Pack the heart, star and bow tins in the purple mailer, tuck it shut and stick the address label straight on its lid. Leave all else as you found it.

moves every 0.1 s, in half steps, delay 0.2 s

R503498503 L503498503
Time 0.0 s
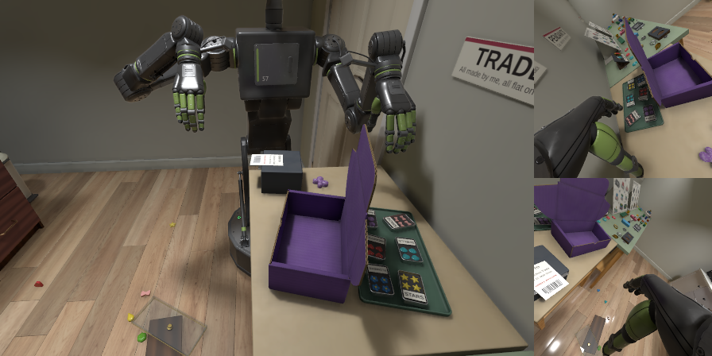C535 R455567421500600500513500401096t515488623i521606624m504606625r487607622l472604602e391558470 L574573401500600500486500599096t515512623i521394624m504394625r487393622l472396602e582585467

hold
R504498502500502497500
R506496501501504494500
R508496501501504492500
R511496501501506489500
R516496500503510485500e500498500
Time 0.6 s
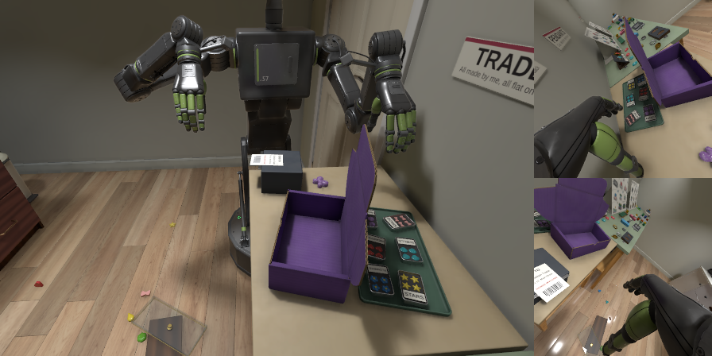C535 R456567421505600500510500400096t515488623i521606624m504606625r487607622l472604602e391558470 L574573401500600500486500599096t515512623i521394624m504394625r487393622l472396602e582585467

R517496499505512481500e498496501
R520494499505514478500e498498501
R523492497507514474500
R526490497509516470500e497500503
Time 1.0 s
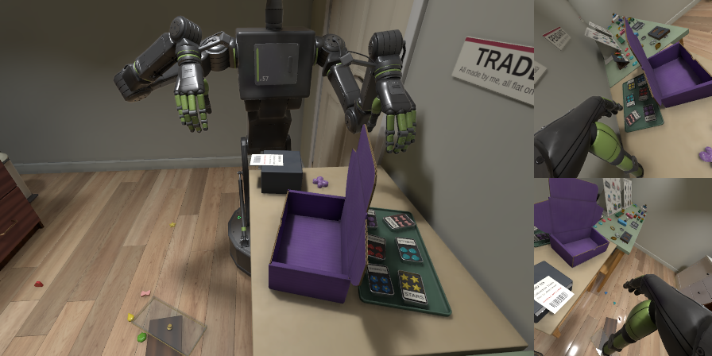C535 R460567420518598502502502400096t515488623i521606624m504606625r487607622l472604602e391558470 L574573401500600501486500599096t515512623i521394624m504394625r487393622l472396602e582585467

R527490496510520468500e498498501
R527486496512522464500e497498503
R530482496514524460500e495500504
R529482494517528458500e501502502
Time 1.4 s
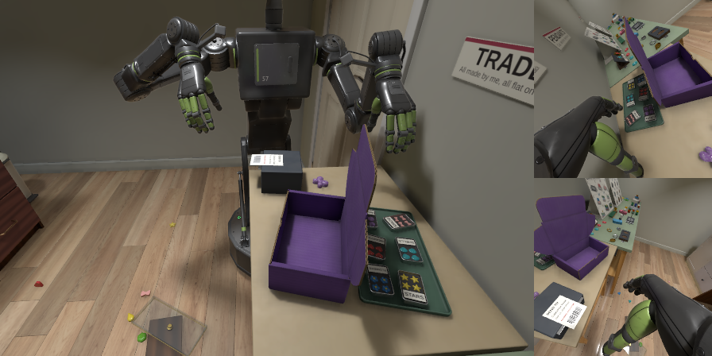C535 R467564418545589506488513402096t515488623i521606624m504606625r487607622l472604602e390558470 L574573401500600500486500599096t515512623i521394624m504394625r487393622l472396602e582585467

R529476492519530456500e497500503
R531474490522530454500e497500503
R528472490525532451500e497502503
R527468489528532446500e498500504
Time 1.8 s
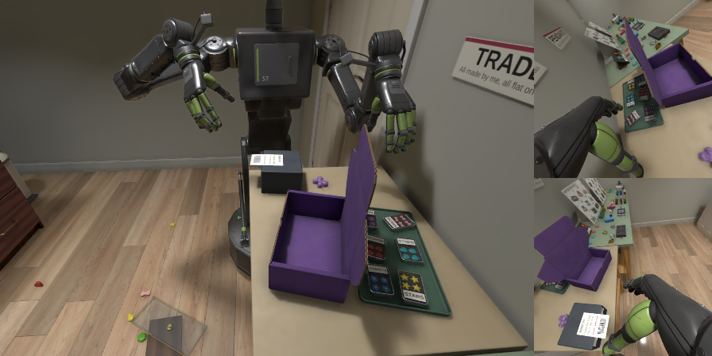C535 R474559416570571505475531408096t515488623i521606624m504606625r487607622l472604602e390558471 L574573401500600501486500599096t515512623i521394624m504394625r487393622l472396602e582585467

R524466485533534445500e498502504
R522460482536536443500e500500503
R518460480540536442500e498502504
R511460478544536441500e498502504 L501500502
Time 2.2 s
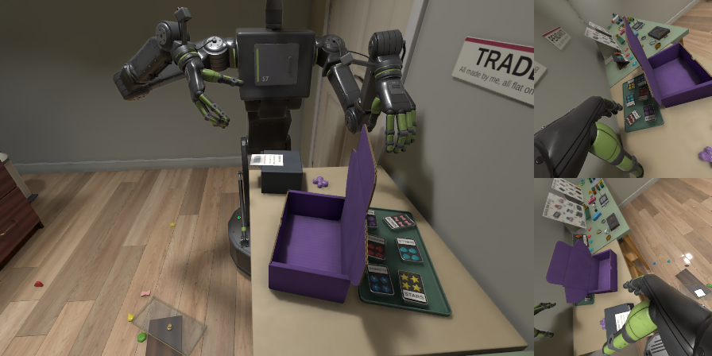C535 R480551412593536497473562426096t515488623i521606624m504606625r487607622l472604602e389558472 L574573401500600500486500599096t515512623i521394624m504394625r487393622l472396602e582585467

R507456477546536439500e497500503
R503456475551536436500e497496503
R499456473555536435500e497498503
R492454471557534433500e498500504
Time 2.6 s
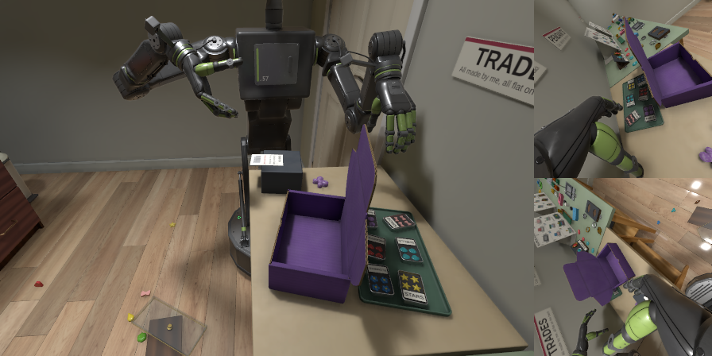C535 R481541406597495475494591459096t515488623i521606624m504606625r487607622l472604602e388557473 L573573401500600501486499599096t515512623i521394624m504394625r487393622l472396602e582585467

R490458469561530429500e500502503
R492462468567526424500e500506503
R503468469577520414500e506510495
R527476470585508402500e518516480
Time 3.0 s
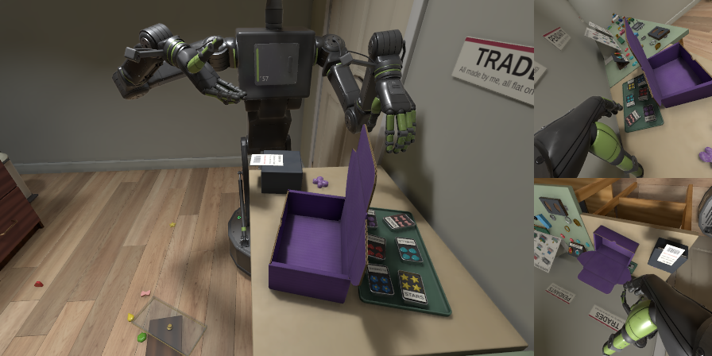C535 R478530397576466445540592500096t515488623i521606624m504606625r487607622l472604602e388558474 L573573401500600501486500599096t515512623i521394624m504394625r487393622l472396602e582585467

R550496470584498403500e527530473
R566514470577492411500e539536463
R569534467575494421500e545540463
R565550463575498431500e546540465
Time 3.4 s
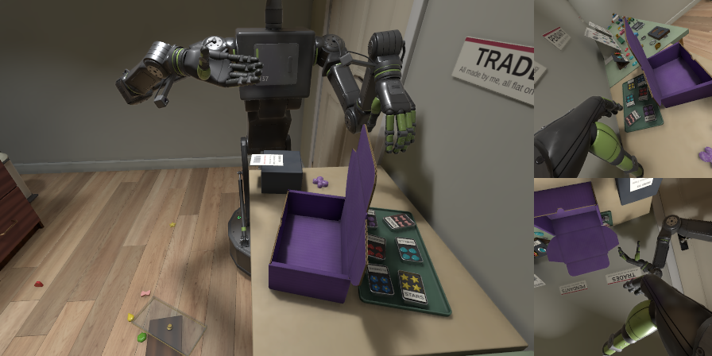C535 R488530388547467418588520542096t515488623i521606624m504606625r487607622l472604602e393563468 L574573401500600500486500599096t515512623i521394624m504394625r487393622l472396602e582585467

R559560462576504438500e546534468
R555564466579508446500
R545556476577510452500
R535544487577512458500e527498476
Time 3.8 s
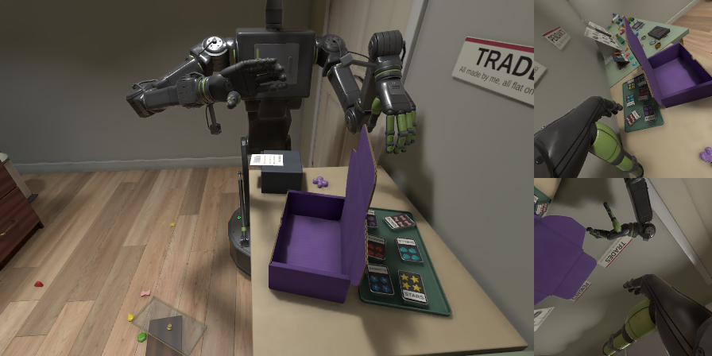C535 R499545379535501406584456531096t515488623i521606624m504606625r487607622l472604602e403569461 L574573401500600500486500599096t515512623i521394624m504394625r487393622l472396602e582585467

R524532498575514465500e518484478
R518530509574516471500
R508532516572518478500
R498536520570520484500
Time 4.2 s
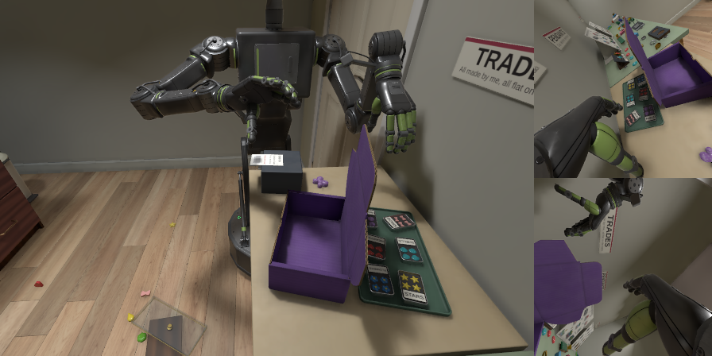C535 R504554378531539413572430494096t515488623i521606624m504606625r487607622l472604602e407567457 L574573401500600500486500599096t515512623i521394624m504394625r487393622l472396602e582585467

R484538515566526490500
R468534508560530495500
R456526500551534500500
R444518494545536502500e508488491
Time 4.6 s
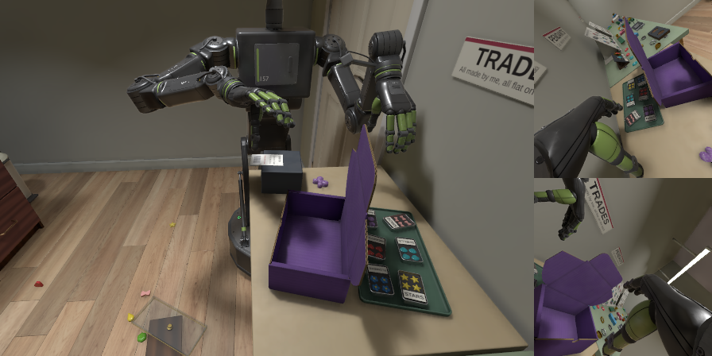C535 R500563382522574436559438449096t515488623i521606624m504606625r487607622l472604602e407560454 L574573401500600500486500599096t515512623i521394624m504394625r487393622l472396602e582585467

R438512494541536503500e509494492
R435510499539534504500e508496494
R440506505538530502500e508496494
R446504516537528504500e509498492
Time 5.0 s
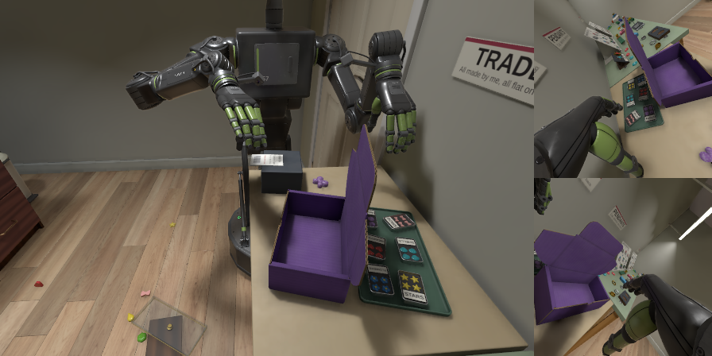C535 R485568381506593463540464416096t515488623i521606624m504606625r487607622l472604602e408558453 L574573401500600500486500599096t515512623i521394624m504394625r487393622l472396602e582585467

R452502521535524505500e509498492
R458502524534520503500e508496494
R460500527531516503500e506496495
R466498531529514504500e506498495
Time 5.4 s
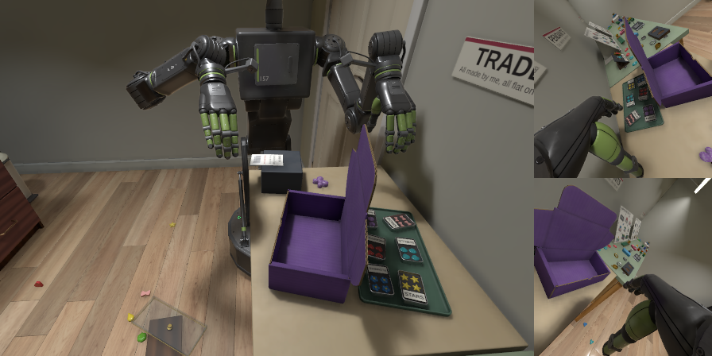C535 R474570387500599488525488404096t515488623i521606624m504606625r487607622l472604602e409558452 L574573401500600500486500599096t515512623i521394624m504394625r487393622l472396602e582585467

R470498532528512503500e506496495
R474494531525510503500e505496496
R477494529523508502500e505498496
R482494528520506502500e506498495
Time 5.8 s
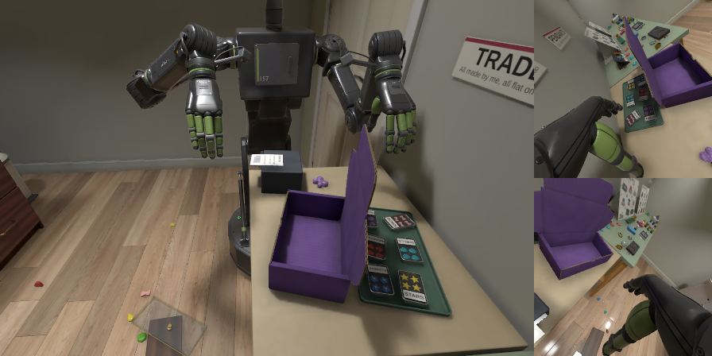C535 R468570393498600506517506402096t515488623i521606624m504606625r487607622l472604602e410557451 L574573401500600500486500599096t515512623i521394624m504394625r487393622l472396602e582585467

R485494525518504503500e505498496
R488494520515502503500e505498496
R490494516510502502500e505498496
R493496513507502502500
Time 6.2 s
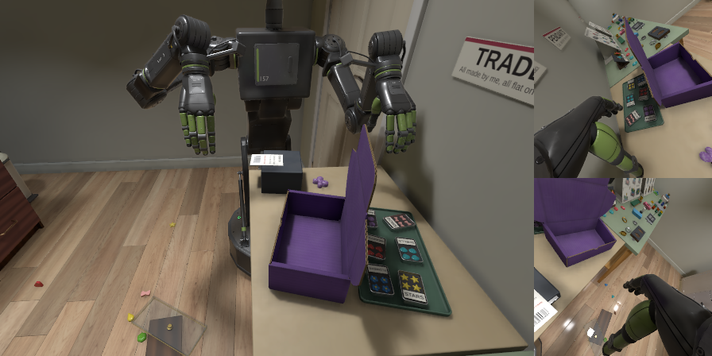C535 R465569399497598520514520403096t515488623i521606624m504606625r487607622l472604602e410557451 L574573401500600500486500599096t515512623i521394624m504394625r487393622l472396602e582585467

R496496511506502501500
R498496507
hold
hold
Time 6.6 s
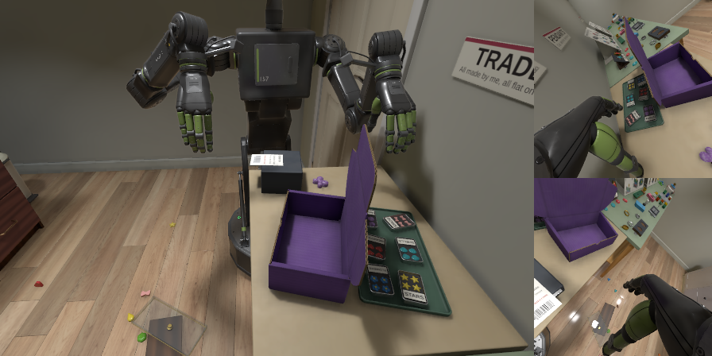C535 R463568401497597524512524404096t515488623i521606624m504606625r487607622l472604602e410556451 L574573401500600500486500599096t515512623i521394624m504394625r487393622l472396602e582585467

hold
hold
R501498504
R502496506
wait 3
